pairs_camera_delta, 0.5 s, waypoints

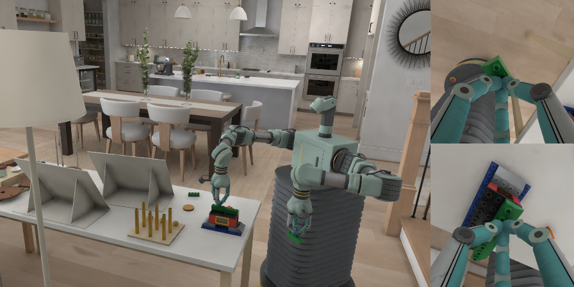R 17 275 1549, -6 96 29, 29 -26 92, 0, tips 0 -7 147, 6 4 147, -6 4 147. L 312 339 1280, -5 95 30, -86 11 -49, 0, tips 0 7 147, 7 -5 146, -5 -4 147. Base. Camera 833, 5 -95 -29

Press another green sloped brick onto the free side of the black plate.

R: position x=+0 y=+13 z=+4 thumb thumb_x=+0 thumb_y=+10 thumb_z=-5 index index_x=-12 index_y=-8 index_z=-8 middle middle_x=+12 middle_y=-8 middle_z=-8 | L: position x=+0 y=+0 z=+0 thumb thumb_x=+0 thumb_y=-10 thumb_z=-5 index index_x=-11 index_y=+7 index_z=-7 middle middle_x=+11 middle_y=+7 middle_z=-7 | base forward=+0 left=+0 turn_left=+0.0
